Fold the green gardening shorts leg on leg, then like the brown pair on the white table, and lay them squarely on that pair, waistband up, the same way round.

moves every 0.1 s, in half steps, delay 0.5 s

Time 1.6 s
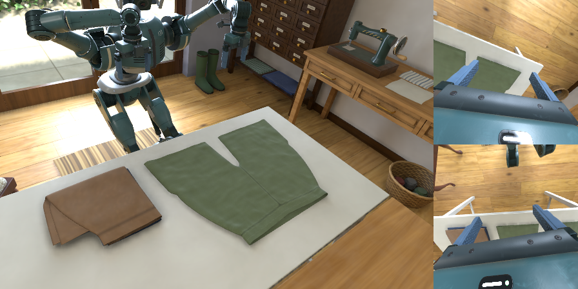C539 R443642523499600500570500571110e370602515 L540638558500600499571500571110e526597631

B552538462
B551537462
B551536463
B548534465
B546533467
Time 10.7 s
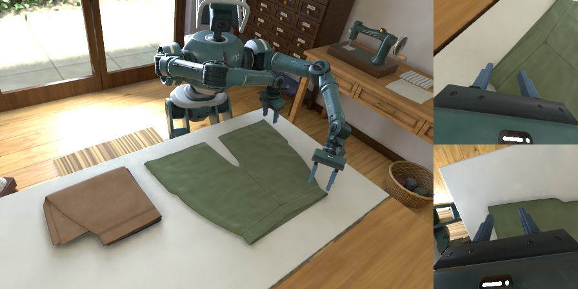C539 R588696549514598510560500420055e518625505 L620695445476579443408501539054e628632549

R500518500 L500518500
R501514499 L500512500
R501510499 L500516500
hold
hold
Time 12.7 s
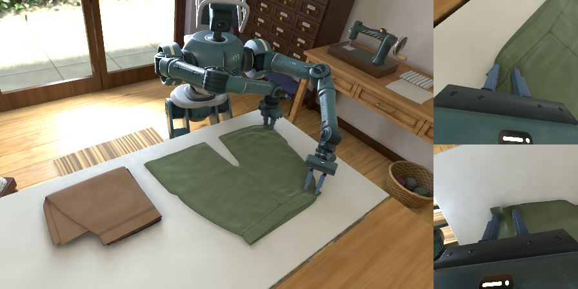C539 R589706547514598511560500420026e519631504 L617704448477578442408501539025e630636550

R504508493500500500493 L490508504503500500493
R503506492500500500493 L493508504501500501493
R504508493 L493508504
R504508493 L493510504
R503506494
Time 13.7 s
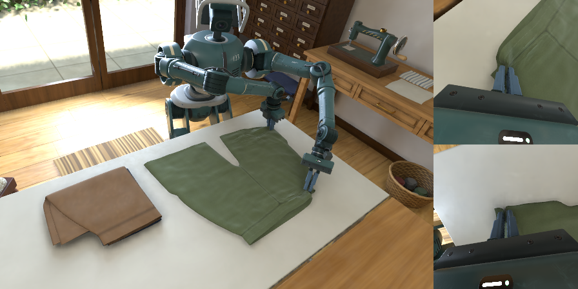C539 R591706545514598511560500420007e519632504 L614704449477578442408501538006e630634551

R500494497500500497500 L499506501503500500500
R499480496 L499502501503500497500
R497464494503500494500 L499498501504500496500e499498499
R494456494503500494495 L499492501503500494500e500498500
R493450493504500493500 L500488500502500496500e500494503
R490446493506500494500 L499484499500500494500e497488500
R488438490507500493500 L499482499502500493500e496488498
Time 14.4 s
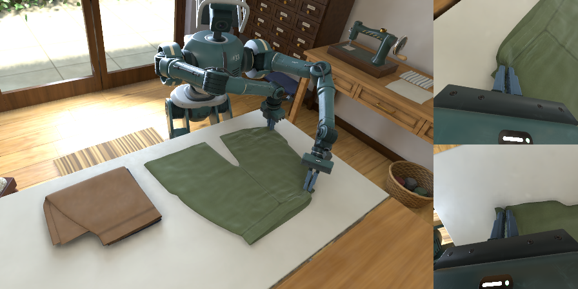C539 R591705544515598511560500420006e519632504 L614704449477578443408501539006e630634551

R486438488506500492500 L497482497503500492500e494490497
R482434484506500492500 L497482497503498492500e494490497
R476432481506500492500 L497478497502498493500
R472432480507500490500 L496478498502500490500
R469432477507500490500 L497480497502500490500
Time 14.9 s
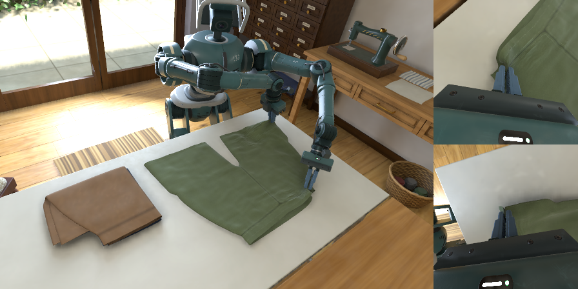C539 R589692543520597515560500420004e513627500 L613701449481580444408505539006e629632551

R465434472509500492500 L496480496502500490500e492490494
R463436469507500493500 L496480496503498492500e493494496
R460440469506500492500 L494480494503498492500e492494494
R458444468507500490500 L494478494502500490500e489488494
R457450466507500490500 L494480494502500490500e487488493
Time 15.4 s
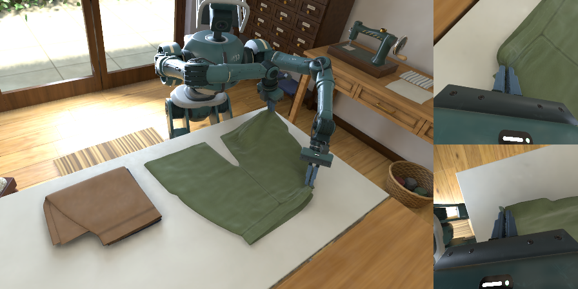C539 R583674538528594520560499420004e501621495 L612696449488583446408512539006e628628550

R456454465507498493500 L493480496502500490500e485482493
R456458465506498492500 L493482496502500493500
R457462466506500492500 L492484494502500493500
R460470469506500494500 L494486494502498493500
R462474472506500494500 L494486494502498493500
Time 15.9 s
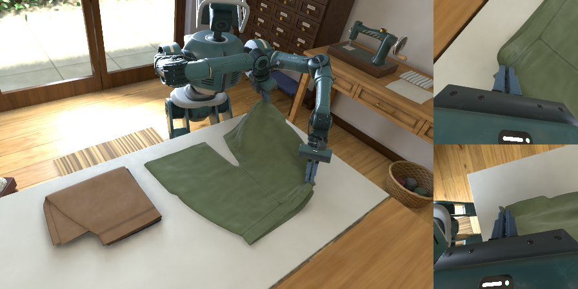C539 R572657529537589527560500420004e481619488 L611690447496585447410519538006e625625548

R465478475506500494500 L496488496502500493500
R468482475504500496500e459504500 L496488496500500494500
R474486478504500496500 L496490496500500494500
R478488483 L496492496
R486494491501500499500
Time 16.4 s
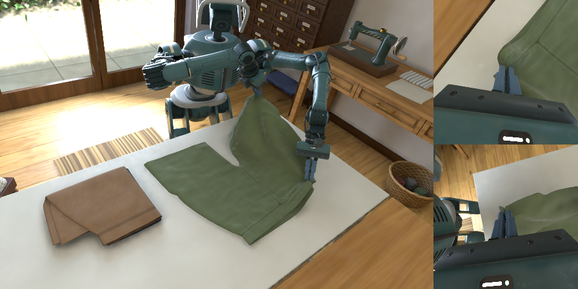C539 R562648522542585532560500420004e469621486 L609686446501586449411524538006e621622547

hold
hold
hold
hold
hold
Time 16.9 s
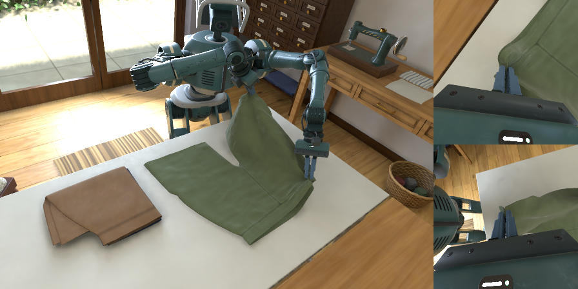C539 R555644516546582535560500420004e459623486 L608683445505586449412528538006e618620545

hold
hold
hold
hold
B500498500
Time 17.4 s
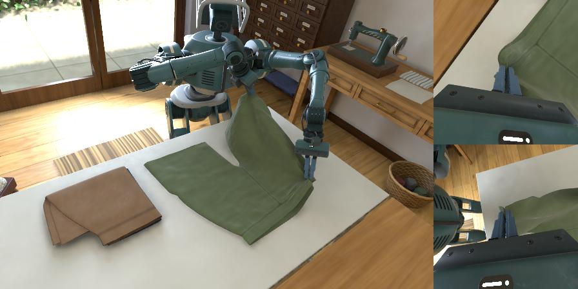C539 R555644516546582535560500420004e459624486 L608683445505586449412527538006e618620545

B502493500
B503488500
B505482500
B506478500
B507474500
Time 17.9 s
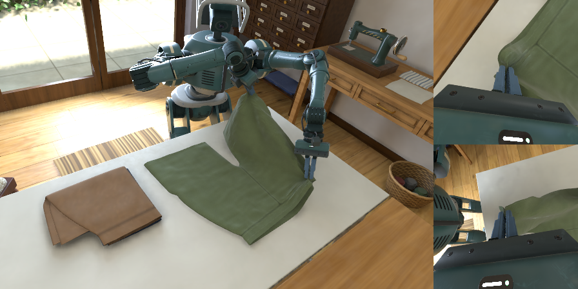C539 R554644516546582535560500420004e458624486 L608683445505586449412527538006e618620545

B508470500
B509467501
B510464501
B510463500
B510463500
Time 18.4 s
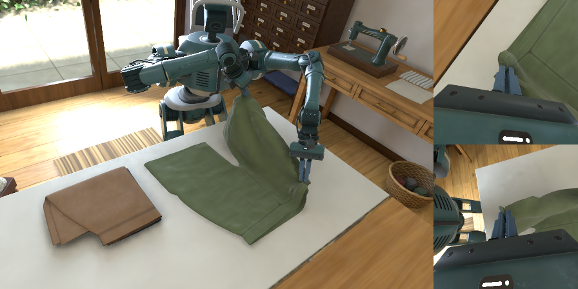C539 R548644511546582535560500420004e453624482 L601683440505586449412527538006e613620541

B510462500
B510463500
B510465500
B509467501
B508469501
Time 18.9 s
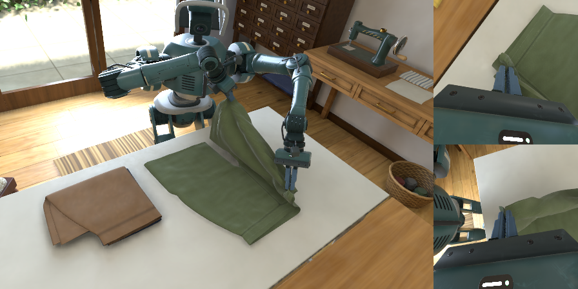C539 R531644498546582535560500420004e435624468 L585683427505586449412527538006e595620528

B507473500
B506477500
B505482500
B504487500
B502492500
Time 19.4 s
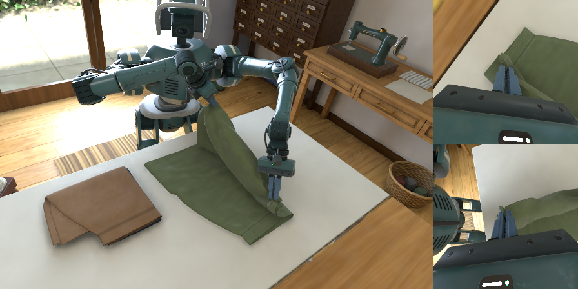C539 R517644488545582535560500420004e423624458 L571683417505586449412527538006e582620518

hold
hold
hold
L500500500
hold
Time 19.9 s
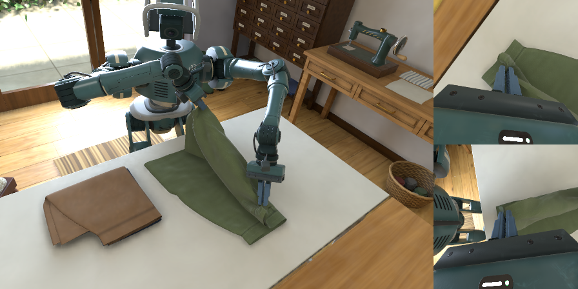C539 R509644481546582535560500420004e413624451 L563683410505586449412527538006e573620511

hold
hold
hold
hold
hold
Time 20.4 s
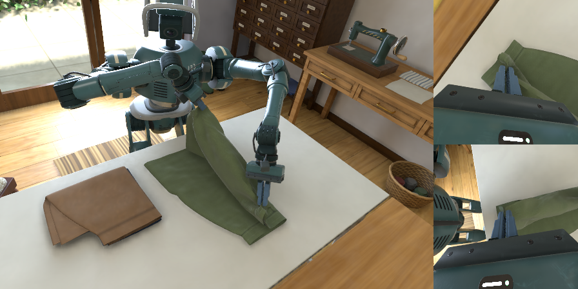C539 R509644481545582535560500420004e413624451 L562683411505586449412527538006e572620511

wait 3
R507498504 L506496506
R514496512 L512492510501500499500e512502510
R522492517501500499500 L521488516503500497500e519506515
R525492520 L524488519503500497500
R528490523 L529486522502500496500
R531490523500500497500 L532482525502500496500
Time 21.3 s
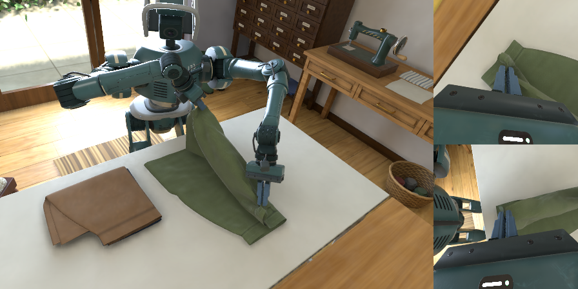C539 R509644481545582535560500420004e413623451 L562683411505586449412527538006e573620511

R535488528502500496500 L535480528504498496500
R536488529 L535480528504500496500
R536488529503502497500 L536480526504500496500
R536488529 L538480528504500496500
R535488528 L533482526504500496500
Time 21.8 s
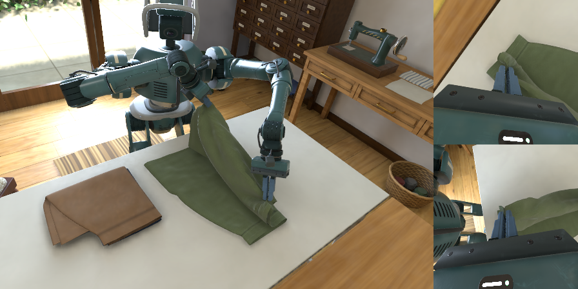C539 R515642486546581535560500420004e420621451 L568680415507587451412529538006e578619516

R533488526501500499500 L533482526502498496500
R531490523 L531484523502498496500
R528490520502500496500 L525486520503500497500
R522492517 L519488515503500497500
R517494515 L517490512
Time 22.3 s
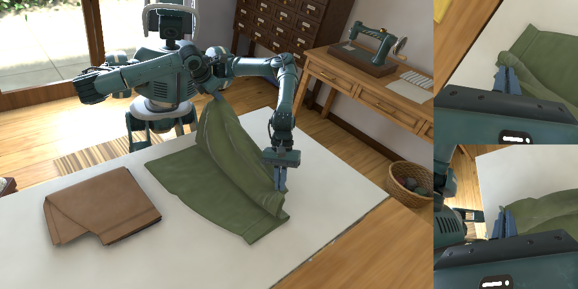C539 R523640493548580536560500420004e428619453 L577675422510588454413531539006e581617521

L510494507501500499500
R503500503 L503498503
hold
hold
hold
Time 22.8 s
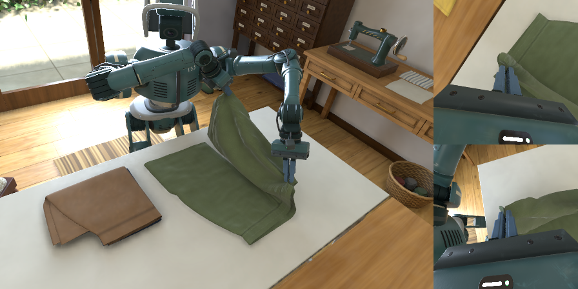C539 R531637499549579537560500420004e435616455 L584671428513589456414532539006e584615526

hold
hold
hold
hold
hold
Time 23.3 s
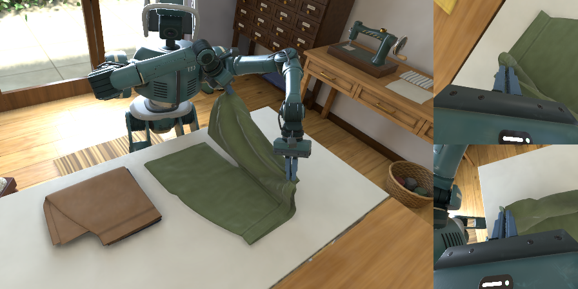C539 R532637500550579537560500420004e437616455 L585671429514589456414533539006e585615527

hold
hold
hold
hold
hold
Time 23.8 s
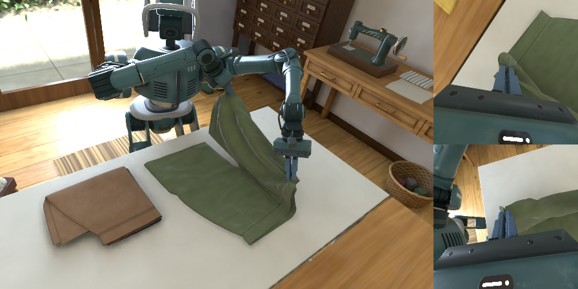C539 R532637500550579537560500420004e437616455 L585671429514589456414533539006e585615527

hold
hold
hold
hold
hold
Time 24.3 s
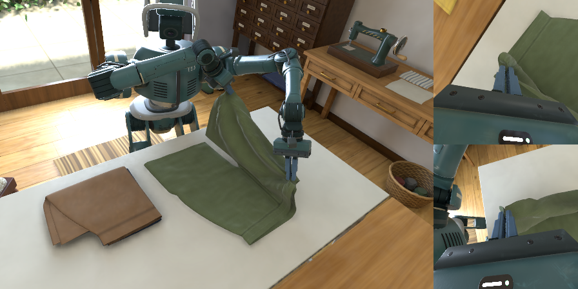C539 R532637500550579537560500420004e437616455 L585671429514589456414533539006e585615527

hold
hold
hold
hold
hold
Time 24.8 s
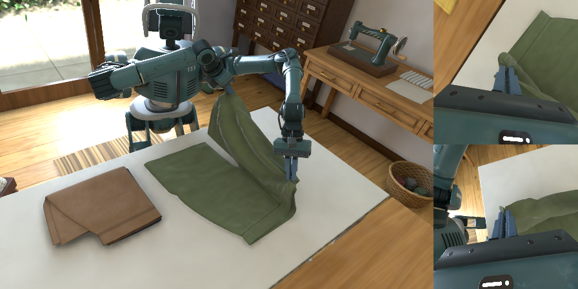C539 R532637500550579537560500420004e437616455 L585671429514589456414533539006e585615527

hold
hold
hold
hold
hold
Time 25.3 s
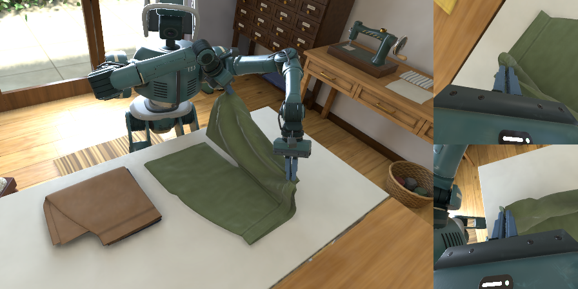C539 R532637500550579537560500420004e437616455 L585671429514589456414533539006e585615527

R492508494501500499500 L497504497500500497500
R482518487 L492508494500498494500
R476526481503500497500 L486512488503498492500e491506481
R474528481504500496500 L486512488503498492500e491508479
R471534478504500496500 L485516487503498492500
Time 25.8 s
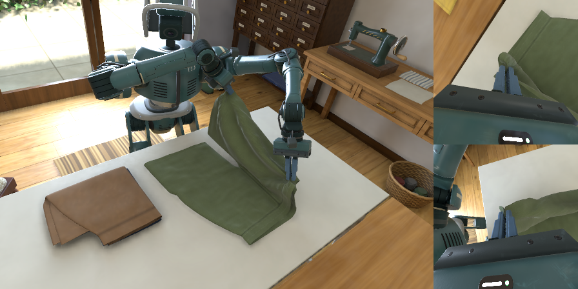C539 R532637500550579537560500420004e437616455 L585671429514589456414533539006e585615527

R467536477503500494500 L482516487503498489500
R462538472503500494500e447532487 L481518485503498489500
R461540471504500496500 L481518485503498489500
R461542471504500496500 L479520484505498487500e477510470
R458544471504500493500 L478520483505496487500e477518467
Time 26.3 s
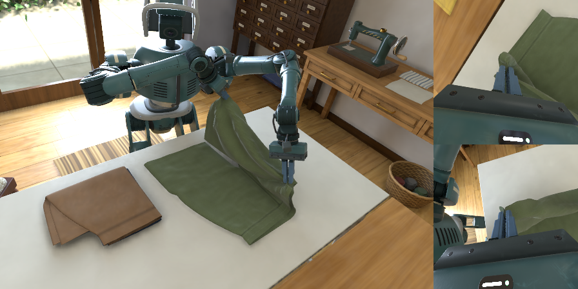C539 R528642497551577538560500420004e430620452 L583673427519589458415536539006e583616524

R457546469504500493500 L476522481505496487500e474518467
R455548468506500494500 L476520481503498486500
R455548468504500496500 L476520484503498486500
R455548468503500494500 L476520484505496487500
R457546469504500493500 L478522483505496487500
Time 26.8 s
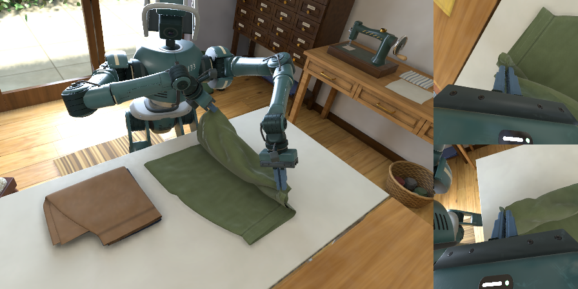C539 R518652490555573541560500420004e417630449 L578678423528588461419544539006e577616517

R458546468506500494500 L476522481505498487500
R460544469504500496500 L478520483505498487500
R460542472503500494500 L479518484505498487500e469528474
R461540474503500494500 L481516485502498487500e474530475
R465536475504498496500 L482516487502498490500
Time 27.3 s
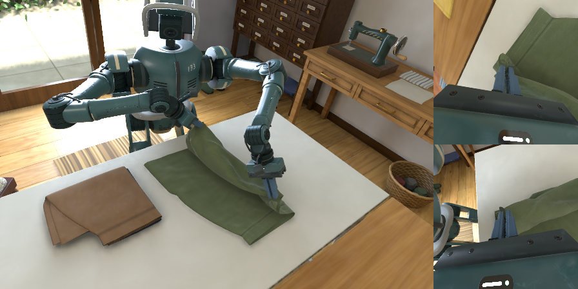C539 R506665481560566544560500420004e397645451 L571684418541585466423552538006e567621506

R469534477504498496500 L483514488502498490500
R472530480 L486512488503498492500
R474526481503502497500 L488512490503498492500
R478522485 L489510491502498493500
R487514493501500499500 L492506494
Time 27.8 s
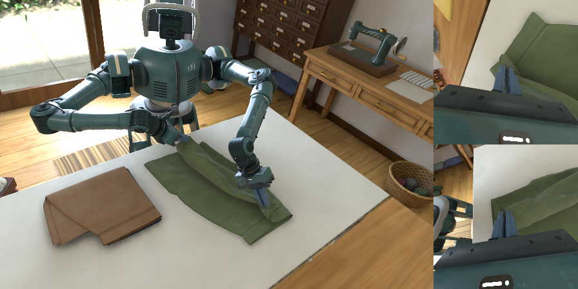C539 R496676473564561547560500420004e385654456 L566689414551581470429559538006e558627499

hold
R500500500
hold
hold
hold
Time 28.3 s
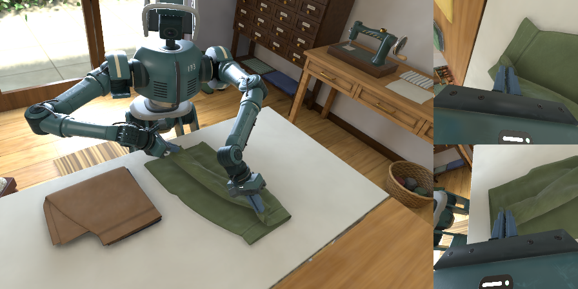C539 R489683468566558549559500420004e380657459 L562692411557578473432563538006e552630496

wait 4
R496508498 L499504499501500499500
R492516494501500499500 L499508499
R486524491 L497512497501500499500
R486528491 L496512496500500497500
R483532491501500499500 L493514496502500496500e490522493
R482534490 L493516496502498496500e492528494
R482534490500500497500 L496516496502498496500e489524494
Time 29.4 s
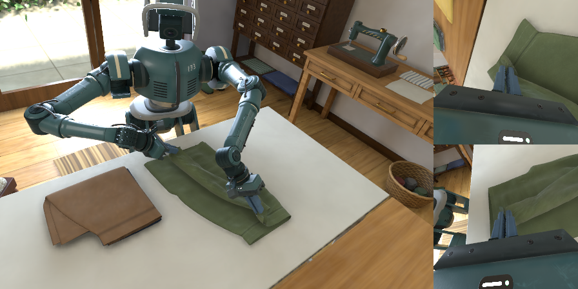C539 R489684468566557549560500420004e379658460 L562693411557577473433563538006e551631495

R485532490 L496514496e486512494
R486526491 L496512496500500497500e489510497
R489520494 L497510497500500497500
R494512497 L499506499
hold
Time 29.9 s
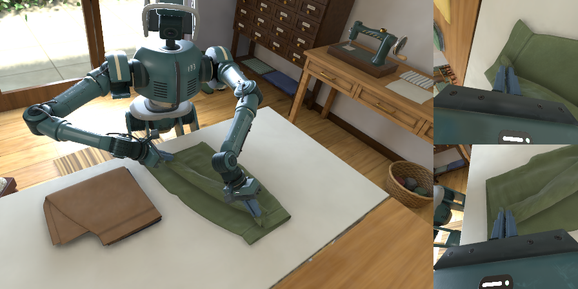C539 R484692465567555550560500420004e376661463 L561697410560576475434564539006e548637493

L500500500
hold
R500500500501500499510 L500500500500500500505
R496500501501500499505 L500498497
R494500503500500500510 L502496496500500500508
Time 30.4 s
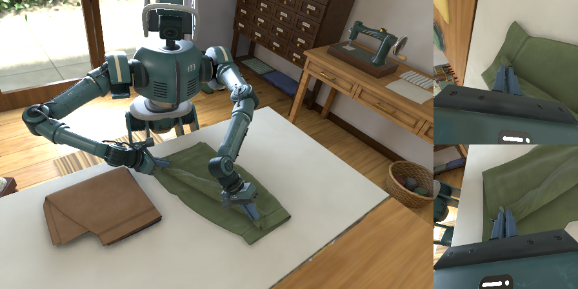C539 R482697463567555550560500420004e375663464 L560699409561575475435566539006e546639493

R493498504 L502494493
R493498504500500500519 L502494493500500500509
R490498504 L500494492
R490498507500500500513 L502494490500500500509
R490498507 L503492492
R491500505500500500512 L503492492500500500508
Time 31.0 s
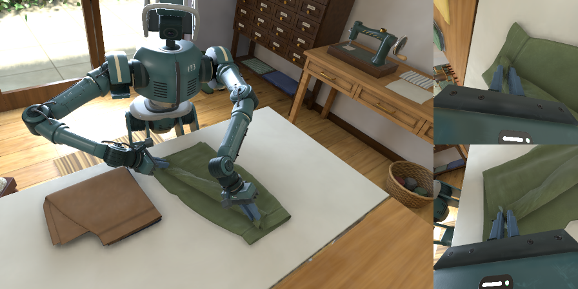C539 R481698464567554550560500420013e374663465 L560698408561575475435566539014e545639492

R490500504 L503492492
R490498504500500500509 L500494492500500500506
R493498504 L502494493
R496500504 L502496493
R496500501
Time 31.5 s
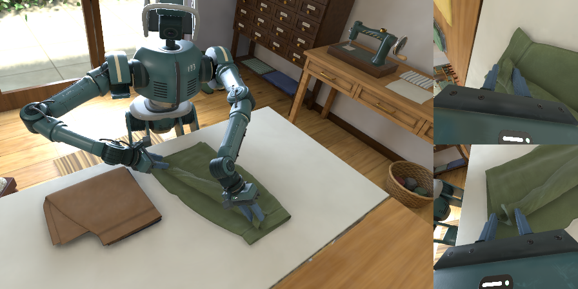C539 R479697465568554550559500420038e372662466 L560697406561575475435566539031e543640492

L499500499
hold
hold
R501490499496498504500e509488492 L497490500501502501500
R503480497493496507500e509482489 L494480500503502506504
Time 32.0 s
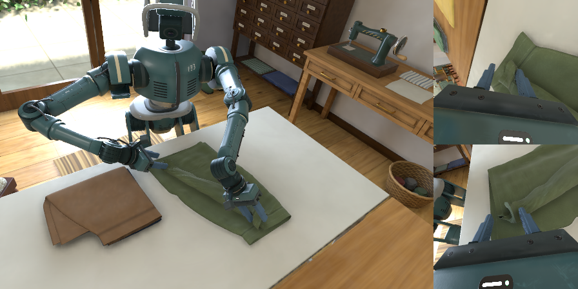C539 R477697466568554550559500420056e370661467 L561695404561575475435566539045e540642491

R504472496490494510500 L494474503504502507500
R506472497488494511503 L494474503504502507500
R510470496488492511500 L491474503505504509503
R511472495487492512500 L490476507504504510506
R513476493486492511500 L490480510504504510500
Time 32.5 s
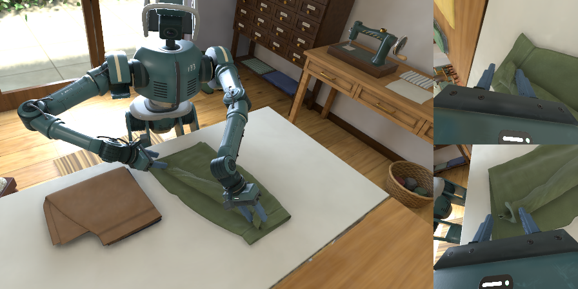C539 R477695466566557549560499420056e370661467 L560694404560576475435565540046e540642491

R516480493484492512500 L491484511507504510500
R521486493481492515500 L491490517510506516500
R528492495480490519500 L494496525511506520500
R537494498478488521500 L501498535512508522500
R544494497477488519500 L502500542512508522500
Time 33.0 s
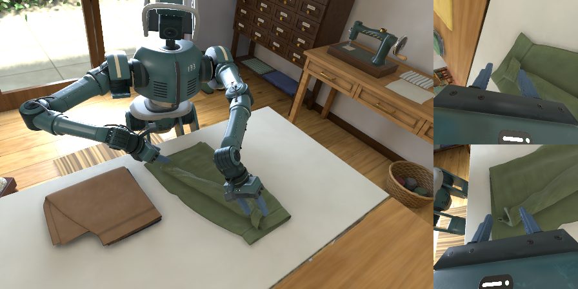C539 R479688465556568546566497425059e375656462 L558687405553581476431558544055e541637492

R550496500477488519500 L504498551512508522500
R551498501475488521500 L506500552514508523500
R550498500475486521500e587462478 L507498548514508523500
R544500500477488519517e582464485 L507502545512508522516
R538502499480490517500e575470492 L506504538509508519500
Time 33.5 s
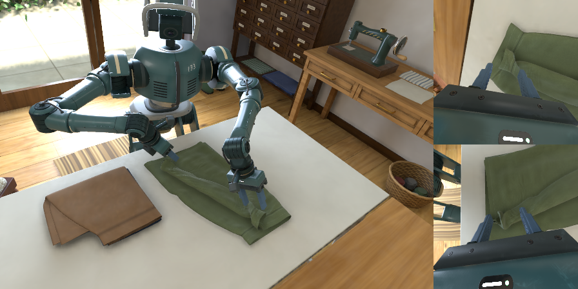C539 R486686464540584537573495432059e387651454 L557685412539590482426542553055e549632495

R535508499481490515527e568476496 L505510531511506517530
R530514499483490517500 L504516527510506516500
R528516501484490515521 L504518524508504514524
R525520501484492512500 L502520523507504513500
R523522501484492512513 L501520518508504512517
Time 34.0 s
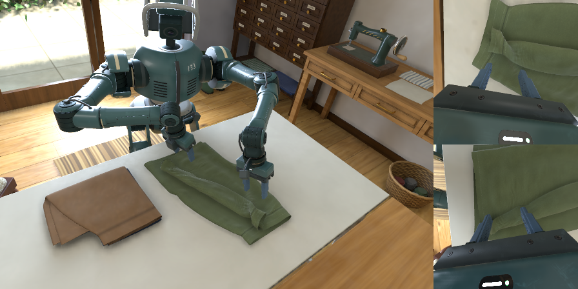C539 R499685463519596519582495443071e413641447 L559685425518598490425520563066e567628504

R520522500486494511500 L502522517508504512500
R517518500488494508500 L504520513507504510500
R508510500494496506500 L503512509503502506500
R503504500497498503500 L500504503
hold
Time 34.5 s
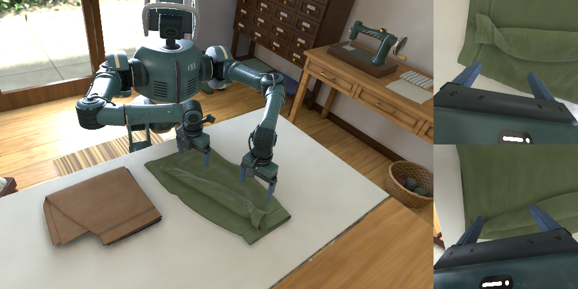C539 R505690463506600507586498449105e426638448 L559689431506600496426507567103e572631506

hold
hold
R501500501 L501500501
R503500503 L504500502 B500499500
R507500504 L507500504 B501497500
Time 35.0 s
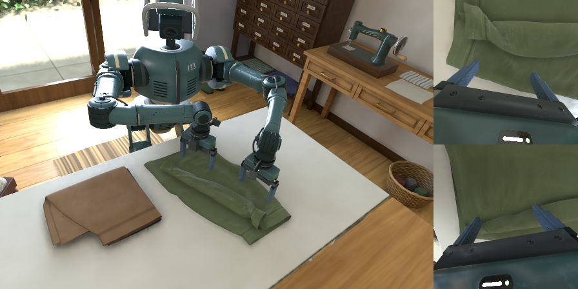C539 R508693463500600500588500453110e434637449 L560693433500600500427500568110e574634507

R508500506 L508500506 B501495500
R510500507 L508500506 B502494500
R511500509 L511500509 B502493500
R512500510 L512500510 B502492500
R514500512 L517500512 B502491500
R518500513 L515500513 B503490500
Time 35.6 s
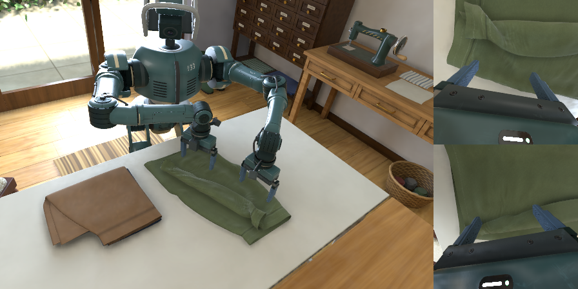C539 R509693463500600500588500453110e435637448 L560693433500600500427500568110e574634507

R521500513 L519500515 B503489500
R519500515 L519500515 B503488500
R519500517 L521500516 B503487500
R522500517 L524500516 B504486500
R525500518 L525500518 B504485500
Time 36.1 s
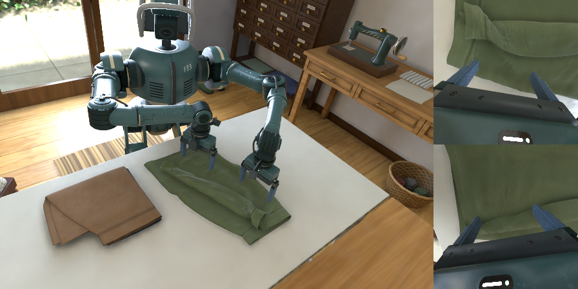C539 R508693464500600500588500453110e435637447 L560693434500600500427500568110e574633507

R526500519 L526500519 B504485500
R528500520 L525500520 B504484500
R528500520 L526500519 B504484500
R528500520 L528500520 B505484500
R528500520 L528500520 B505484500
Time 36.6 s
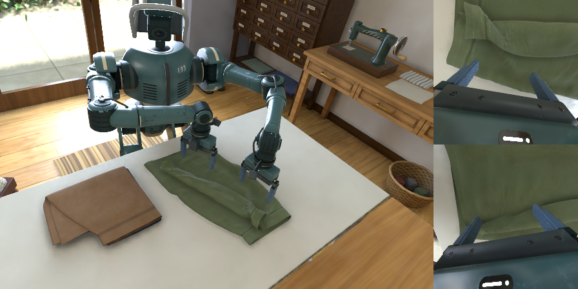C539 R509693463500600500588500453110e436637444 L560693433500600500427500568110e572633508

R528500520 L529500522 B505483500
R528500520 L528500523 B504483500
R528498520501500499500 L526500522 B504483500
R529500522 L528500520 B504483500
R528500520 L528500520 B504483500
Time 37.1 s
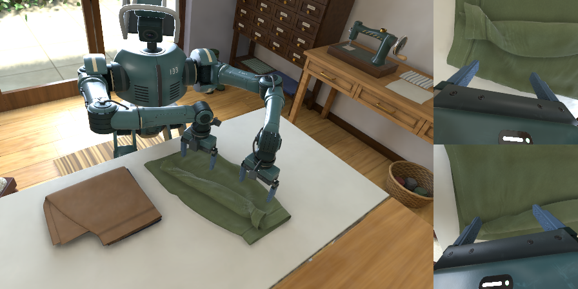C539 R509693464500600500588500453110e436637442 L560693433500600500427500568110e571633508

R526500519 L528500520 B504484500
R525500520 L526500519 B504485500
R525500520 L525500518 B504485500
R525500518 L524500519 B504485500
R524498516 L522500517 B504486500
